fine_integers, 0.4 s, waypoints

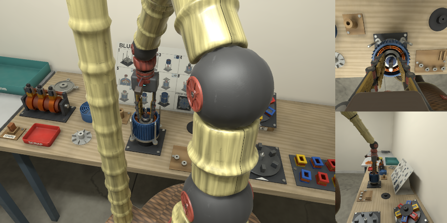R 366 402 961, 0 0 -100, 38 -93 0, 35. Base. Camera -227 -27 1614, 65 37 -66, 52 -85 4
36608,40163,96100,30834,6002,-1,3454,0,0,0

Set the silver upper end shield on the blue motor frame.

36620,40161,103553,30841,6005,24,3452,0,39,0
